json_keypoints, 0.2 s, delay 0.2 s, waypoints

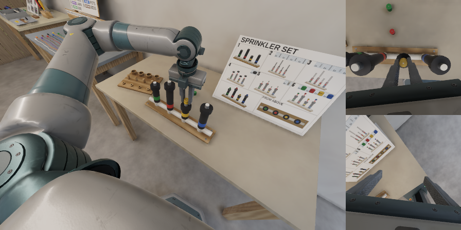R 603 -347 418, 0 0 -100, -83 -55 0, 128. L 529 185 165, 17 0 -99, 0 -100 0, 24. Base. Camera 123 36 571, 56 31 -77, 48 -88 0
{"right": {"points": [603.1, -347.4, 538.0, 665.0, -306.5, 418.1, 541.8, -388.4, 417.9]}, "left": {"points": [508.4, 184.6, 283.2, 529.0, 162.7, 165.0, 528.9, 206.4, 165.0]}, "base": [0.0, 0.0, 0.000]}

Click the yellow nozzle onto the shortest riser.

{"right": {"points": [603.7, -347.4, 538.1, 664.6, -305.9, 418.0, 541.9, -388.7, 418.3]}, "left": {"points": [508.6, 183.8, 277.1, 529.2, 174.1, 158.8, 529.1, 194.6, 158.9]}, "base": [-0.5, -0.6, 0.000]}
